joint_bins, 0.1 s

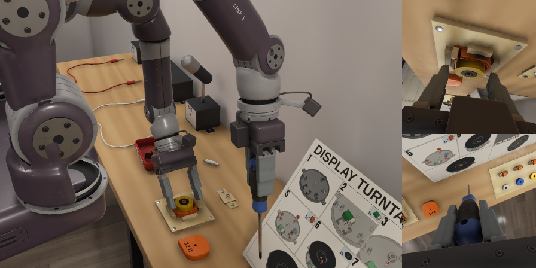R joints 10 -5 53 95 -19 39 -156, 366 -291 1120, -5 -20 -98, -33 -92 20, 33. L joints -15 63 21 94 95 36 4, 380 -35 902, -8 -59 -81, 99 -13 0, 62. Torso joints 872. Base. Camera -80 -723 1589, 51 69 -52, 81 -58 1

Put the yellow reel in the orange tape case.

128 128 128 128 128 128 128 4 129 122 128 133 126 128 130 168 128 128 128 128
